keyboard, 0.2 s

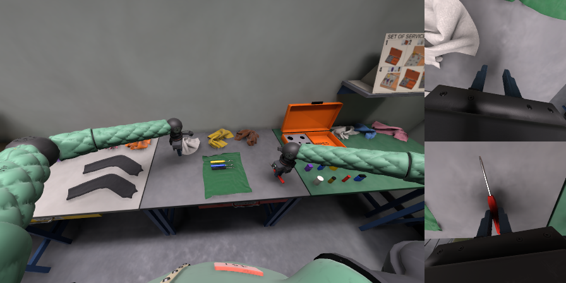R 393 731 467, 0 100 0, 96 0 27, 15. L -206 683 603, 0 100 -1, 8 -1 -100, 35. Base. Head -5 44. Camera 1581, 0 70 71, 100 0 0

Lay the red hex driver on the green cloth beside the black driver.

R> a15 r5 w3 e8 x5
